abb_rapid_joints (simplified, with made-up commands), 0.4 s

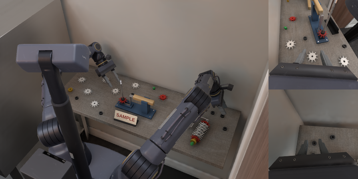R joints 11 62 8 52 -62 68 -81, 660 -393 55, 8 -49 -87, -99 -16 0, 36. L joints 33 68 48 49 -24 89 74, 585 228 73, -21 -64 -74, -95 31 0, 50. Torso joints 511. Base. Camera -430 -478 1192, 63 36 -69, 46 -89 -4
T_ROB_R: MoveAbsJ [10.8,61.6,8.4,52.3,-62.5,67.7,-81.3], v10, fine, tool0;
T_ROB_R: g_MoveTo 36.0;
T_ROB_L: MoveAbsJ [32.9,68.2,48.1,48.7,-24.4,89.2,73.9], v10, fine, tool0;
T_ROB_L: g_MoveTo 50.0;
Set_torso [510.8];
Set_base [0.0,0.0,0.0];

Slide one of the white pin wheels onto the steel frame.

T_ROB_R: MoveAbsJ [10.8,61.7,8.4,52.2,-62.4,67.8,-81.3], v10, fine, tool0;
T_ROB_L: MoveAbsJ [32.7,69.6,47.2,48.2,-24.8,88.1,73.0], v40, fine, tool0;
Set_base [0.0,-0.1,0.0];
